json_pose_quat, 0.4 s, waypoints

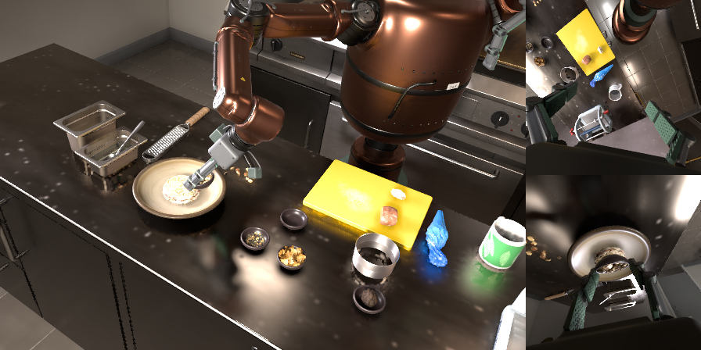R 414 -745 107, -36 -44 -82, 75 -66 2, 67. L 552 -97 448, 0 0 -100, 0 100 0, 138. Camera 1285 -850 835, -74 23 -63, 22 97 8
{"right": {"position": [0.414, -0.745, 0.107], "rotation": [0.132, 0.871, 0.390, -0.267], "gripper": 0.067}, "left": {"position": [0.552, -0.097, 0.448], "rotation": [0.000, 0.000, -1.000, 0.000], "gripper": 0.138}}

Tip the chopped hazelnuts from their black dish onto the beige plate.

{"right": {"position": [0.414, -0.764, 0.102], "rotation": [0.059, 0.954, 0.260, -0.135], "gripper": 0.055}}
